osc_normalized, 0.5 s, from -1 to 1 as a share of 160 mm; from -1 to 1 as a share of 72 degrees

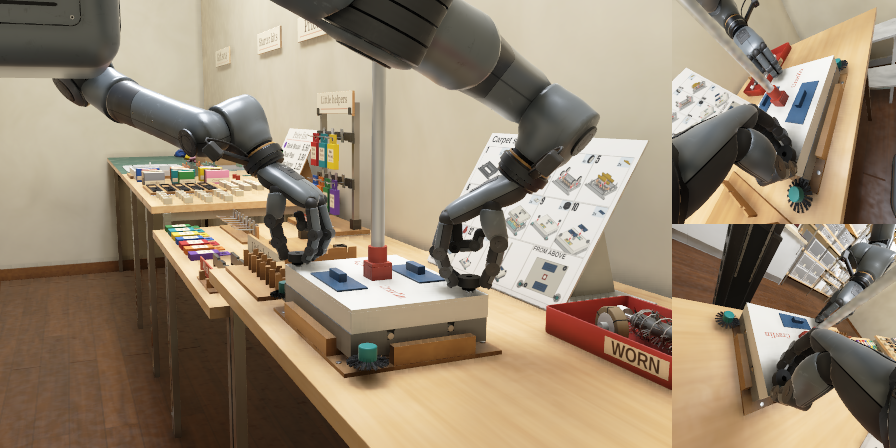R 548 -94 920, 1 0 -100, -74 67 -1, 24, tips 17 26 124, 25 67 124, 6 67 125, -13 40 67. L 384 134 921, -1 0 -100, -76 65 1, 24, tips 17 -27 124, 25 -67 125, 6 -69 125, -13 -40 67. Base. Camera 84 -846 1130, 34 92 -16, 94 -35 0

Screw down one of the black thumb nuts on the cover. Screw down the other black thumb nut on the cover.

[-0.001, 0.003, -0.001, 0.001, 0.000, -0.306, 0.83, 0.006, 0.046, -0.006, -0.001, 0.005, -0.004, 0.000, -0.022, -0.007, 0.002, 0.000, -0.019, -0.006, -0.004, -0.010, -0.004, 0.002, -0.315, 0.86, 0.004, -0.073, -0.014, -0.006, 0.027, -0.007, 0.000, 0.035, -0.010, 0.001, -0.002, -0.032, 0.000, 0.000, 0.000]
